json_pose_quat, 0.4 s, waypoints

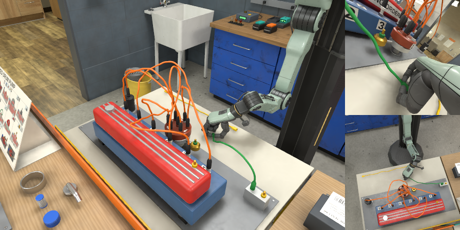R 566 156 805, 13 -2 -99, 86 -50 12, 0, tips 22 42 126, 25 69 129, 8 52 86, -13 49 76. Base. Camera 982 1008 1618, -20 -78 -59, -97 25 -1
{"arm": {"position": [0.566, 0.156, 0.805], "rotation": [0.040, 0.863, 0.501, 0.054], "gripper": 0.000, "thumb": [0.022, 0.042, 0.126], "index": [0.025, 0.069, 0.129], "middle": [0.008, 0.052, 0.086], "ring": [-0.013, 0.049, 0.076]}, "base": [0.000, 0.000, 0.000]}

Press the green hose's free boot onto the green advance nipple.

{"arm": {"position": [0.566, 0.156, 0.824], "thumb": [0.027, 0.070, 0.110], "index": [0.030, 0.042, 0.110], "middle": [0.008, 0.052, 0.080], "ring": [-0.013, 0.050, 0.071]}}
